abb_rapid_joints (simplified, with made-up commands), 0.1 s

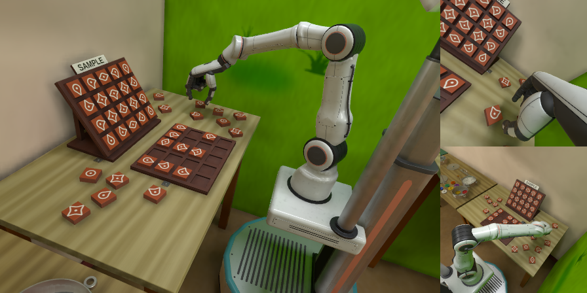R joints 28 6 107 20 41 -59, 616 -204 84, 4 0 -100, 100 -1 4, 36, tips 21 27 176, 21 106 178, 9 62 105, -14 57 94, -30 55 84. Torso joints 327. Base. Camera 229 898 602, 19 -82 -55, -94 -31 14
MoveAbsJ [28.3,5.9,107.2,20.3,40.6,-58.7], v10, fine, tool0;
g_MoveTo 35.6;
Set_thumb [21.4,27.0,176.2];
Set_index [21.1,106.1,178.3];
Set_middle [9.2,61.6,105.0];
Set_ring [-13.8,56.7,93.5];
Set_little [-29.9,55.2,84.4];
Set_torso [326.6];
Set_base [0.0,0.0,0.0];

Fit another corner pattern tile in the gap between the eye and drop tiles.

MoveAbsJ [28.2,5.8,107.3,20.0,40.4,-58.4], v200, fine, tool0;
g_MoveTo 35.7;
Set_thumb [21.4,26.8,176.2];
Set_index [21.1,106.0,178.3];
Set_middle [9.2,61.7,105.3];
Set_ring [-13.9,56.7,93.4];
Set_little [-29.5,55.1,84.4];
Set_base [0.3,-24.6,0.0];
